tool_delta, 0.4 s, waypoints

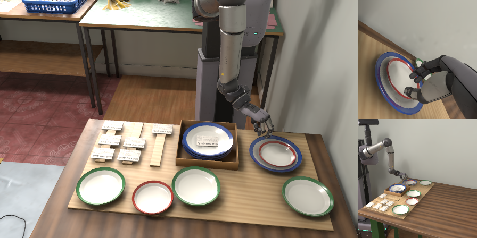R 285 723 831, 25 94 -24, 68 -35 -64, 16, tips 13 25 104, 20 53 105, 6 54 105, -8 34 55. Base. Camera 796, 0 62 78, 100 -1 0

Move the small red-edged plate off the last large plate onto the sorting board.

R495491526501500500501t500500500i499500500m500500500r500500500 B500500500
